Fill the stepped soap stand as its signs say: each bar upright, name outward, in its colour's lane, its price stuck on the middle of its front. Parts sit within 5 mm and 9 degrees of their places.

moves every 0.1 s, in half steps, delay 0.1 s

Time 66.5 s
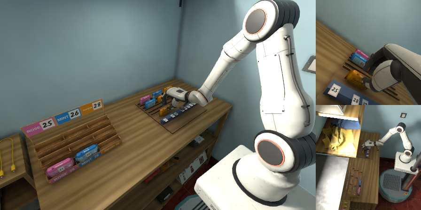C537 R522647446469588536441452565017t521547677i534585678m509586678r486557594l470555584e578512364

R537506457525500523500t500503499i499498499r500500499
R531514463521498522500t500501500i500499500r499500500
R526516470518498518500t500502499i500499500m500499499r500500499
R521516476515500515500t500505499i500498500m499497499r500501497l500501497
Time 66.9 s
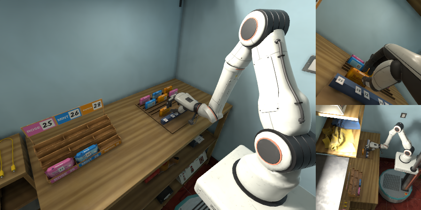C537 R528648439456575550450434555012t521550676i534583678m509583678r486557594l470555584e581520375

R514514482511500511500t500500501i500500501m500500501r501500500l500500501
R509510489506498507500t500498501m500501501r500500501l500500501
Ri500501500
hold
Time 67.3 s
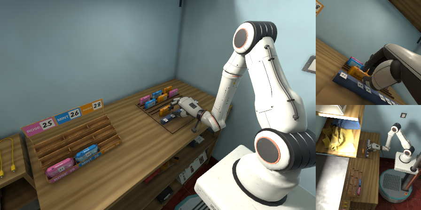C537 R530650437452570553453428551012t521550677i534583678m509583678r486557594l470556585e582526381

R501498498
hold
R506500492504500502500
R514502482507500505500
R523508475511500511500
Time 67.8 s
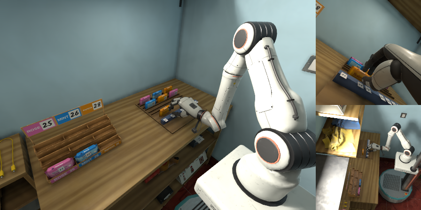C537 R531650436451568554454427550013t521549677i534583678m509583678r486557594l470556585e583528382

R531518467517500516500
R528528470520500519500
R517534481519500517500
R503534493514500512500
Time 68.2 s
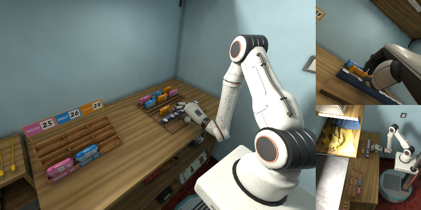C537 R536654430444554563463416540013t521549677i534583678m509583678r486557594l470556585e587545394

R496528498
R491518505
R489508511
R490502509
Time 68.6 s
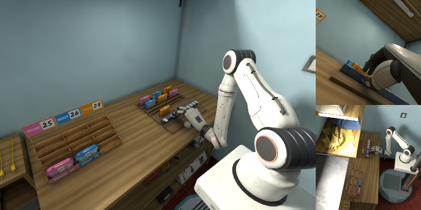C537 R534658431443550565466414537013t521549677i534583678m509583678r486557594l470556585e585552397

R497500503500500500500
hold
hold
Rt500505500i500495500m500495500
hold
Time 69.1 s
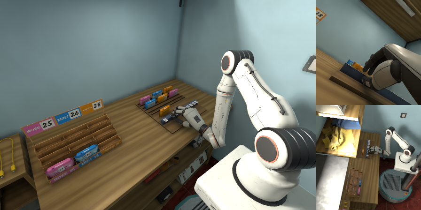C537 R534659432443550565466414537013t521550677i534583678m509583678r486557594l470556585e584553397

Rt500505500i500495500m500494500
Rt500505500i500495500m500494500
Rt500499500i500495500m500495500
Rt500501499i499499499m500499499
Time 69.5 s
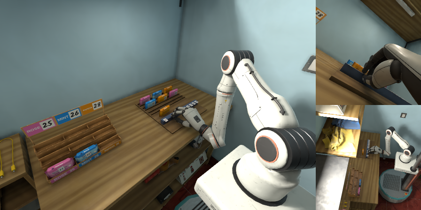C537 R534659432443550565466414537000t522555677i534577678m509576679r486557594l470556585e584553397

Rt500506498i499499499m500499498r500500498l501500498
Rt501511497i499499499m500498498r500500496l501500496
Rt501510497i499497499m499497498r500500496
Ri499496499m499495498r500500496l501501496
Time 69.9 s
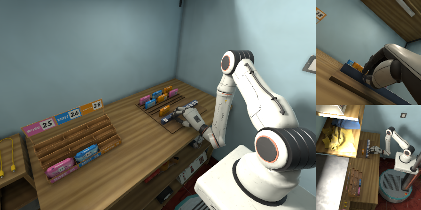C537 R534659432443550565466414537000t522557676i533577678m509576678r486557591l470556582e584553397

Rr500500496l501501496
R500500500r500501496
Rr500501496l500501497
R500494500r499501496l500501497
